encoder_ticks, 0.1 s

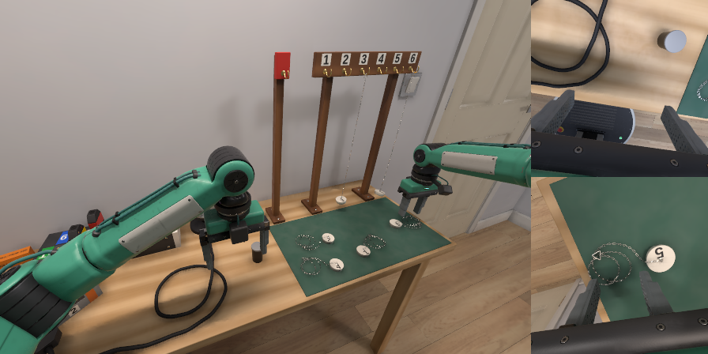R joints -51 112 27 67 114 -72 -5, 554 -711 41, 0 0 -100, 12 99 0, 50. L joints 77 1 -65 96 78 -116 89, 492 -97 132, 0 0 -100, 0 -100 0, 110. Torso joints 432. Camera 141 -35 526, 82 -30 -49, -34 -94 0
1467,3326,2358,2811,3344,1225,1991,50,2924,2062,1311,3137,2937,734,3060,110,432

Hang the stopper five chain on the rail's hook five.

1463,3323,2355,2816,3342,1237,2002,50,2923,2062,1311,3137,2937,734,3060,110,432
